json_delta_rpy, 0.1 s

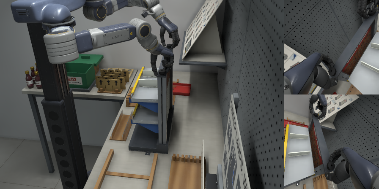R 480 -155 410, 0 0 -100, 69 73 0, 37, tips 15 20 125, 24 73 126, 7 72 125, -10 40 66, -22 39 59. L 480 166 410, 0 1 -100, -92 40 0, 37, tips 15 -21 124, 23 -73 126, 7 -73 125, -10 -41 65, -22 -39 59. Base. Camera 617 -1228 912, -18 85 -50, 98 18 -4

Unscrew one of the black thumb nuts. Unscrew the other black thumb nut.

{"right": {"rotation": {"roll": 0.1, "pitch": 0.3, "yaw": -8.8}, "little": {"little_x": 0.9, "little_y": 0.2, "little_z": 0.9}}, "left": {"position": {"x": 0.1, "y": -0.5, "z": -0.6}, "rotation": {"roll": 0.0, "pitch": 0.0, "yaw": -8.4}}}
